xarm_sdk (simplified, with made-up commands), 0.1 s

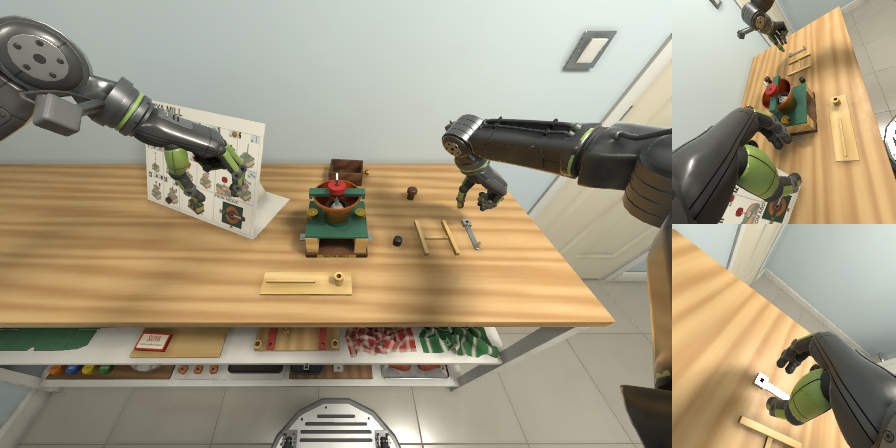R 581 -364 83, 1 0 -100, -2 -100 0, 41, tips 15 19 124, 24 75 125, 6 75 125, -10 40 66, -22 39 60. L 429 208 244, -2 1 -100, -42 91 1, 40, tips 15 -19 124, 24 -74 125, 7 -74 125, -10 -40 66, -21 -39 60. Base. Head 0 46. Camera 104 0 498, 70 0 -72, 0 -100 0
right.set_servo_cartesian([581.1, -364.4, 83.2, -179.8, -0.6, -1.1])
right.set_gripper_position(360)
right.move_thumb(14.8, 18.8, 124.4)
right.move_index(23.7, 74.5, 124.9)
right.move_middle(6.0, 74.5, 125.2)
right.move_ring(-9.8, 40.2, 65.8)
right.move_little(-21.7, 39.4, 59.7)
left.set_servo_cartesian([429.2, 207.9, 243.7, 179.2, -0.8, -154.9])
left.set_gripper_position(358)
left.move_thumb(14.6, -18.9, 124.0)
left.move_index(24.3, -74.3, 125.0)
left.move_middle(6.7, -74.2, 124.9)
left.move_ring(-9.9, -39.8, 66.2)
left.move_little(-21.3, -38.7, 59.6)
base.move(0.0, 0.0, 0.0)
head.move(0.1, 45.7)

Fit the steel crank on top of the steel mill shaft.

right.set_servo_cartesian([584.3, -380.0, 66.2, -180.3, -0.4, -2.9])
right.set_gripper_position(364)
right.move_thumb(14.9, 18.9, 124.4)
right.move_index(24.2, 75.3, 125.0)
right.move_middle(6.0, 74.4, 125.2)
right.move_little(-21.6, 39.5, 59.7)
left.set_servo_cartesian([429.1, 208.4, 243.6, 179.3, -0.8, -154.9])
left.set_gripper_position(356)
left.move_thumb(14.8, -18.1, 124.1)
left.move_index(24.2, -74.2, 125.0)
left.move_middle(6.7, -74.2, 125.0)
left.move_ring(-10.0, -40.0, 65.6)
left.move_little(-21.1, -38.8, 59.1)
base.move(0.0, 0.1, 0.0)
